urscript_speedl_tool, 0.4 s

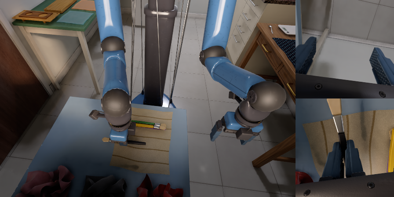R -73 552 262, 0 100 0, 10 0 100, 10. L 296 508 256, 0 100 0, 99 0 -12, 94. Base. Camera 727, 2 76 65, 100 -3 0

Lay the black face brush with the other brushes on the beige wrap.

speedl(in_tool([-0.108, 0.160, -0.009, 0.00, 0.01, 0.04]), a=5) # right
rq_move(233) # right
speedl(in_tool([0.000, 0.000, 0.000, 0.00, 0.00, 0.00]), a=5) # left
rq_move(0) # left
set_base([0.000, 0.000, 0.000])
